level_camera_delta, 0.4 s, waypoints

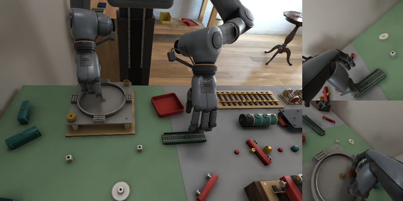R -153 411 430, 0 100 0, 19 0 -98, 9, tips 17 28 108, 25 62 109, 6 44 65, -13 41 57. L 157 394 321, 1 100 -1, -9 1 100, 54, tips 16 -11 124, 27 -81 125, 6 -82 125, -16 -82 121. Base. Camera 510, 6 71 70, 100 -9 0

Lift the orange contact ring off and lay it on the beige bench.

R428491507500500501491t501503498i499494497m500501499r500500500 L500500500500500500501t500500500i500500500m500500500r500500500 B500500500
